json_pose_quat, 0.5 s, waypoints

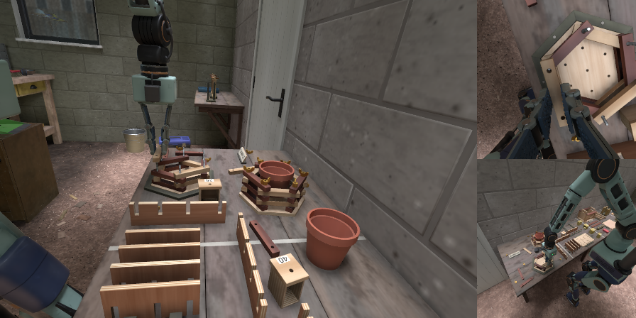R 268 373 104, 0 1 -100, 100 0 0, 16. Base. Camera 379 -252 334, 16 91 -38, 99 -14 8
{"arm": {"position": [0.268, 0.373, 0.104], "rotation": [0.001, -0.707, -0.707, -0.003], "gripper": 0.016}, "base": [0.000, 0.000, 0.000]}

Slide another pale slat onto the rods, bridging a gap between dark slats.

{"arm": {"position": [0.268, 0.372, 0.078], "gripper": 0.009}}
